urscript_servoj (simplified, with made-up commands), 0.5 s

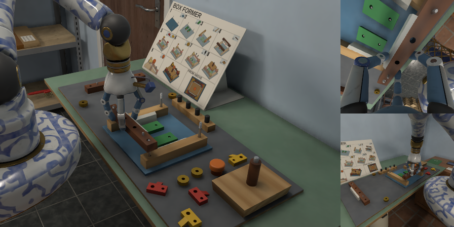R joints -75 57 -87 140 70 61 120, 361 21 91, 4 -3 -100, -100 -1 -4, 50, tips 0 -29 147, 29 19 147, -30 19 147. Torso joints 580. Base. Camera 1 -744 609, 48 71 -51, 84 -54 3
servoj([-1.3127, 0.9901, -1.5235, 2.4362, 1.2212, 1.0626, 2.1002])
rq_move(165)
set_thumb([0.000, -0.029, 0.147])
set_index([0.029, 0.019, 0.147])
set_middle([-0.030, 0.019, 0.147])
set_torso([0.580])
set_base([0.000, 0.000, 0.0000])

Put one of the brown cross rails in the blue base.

servoj([-1.2249, 1.0039, -1.4220, 2.4144, 1.2693, 1.0558, 2.0626])
rq_move(192)
set_thumb([0.000, -0.025, 0.146])
set_index([0.029, 0.015, 0.147])
set_middle([-0.023, 0.005, 0.143])
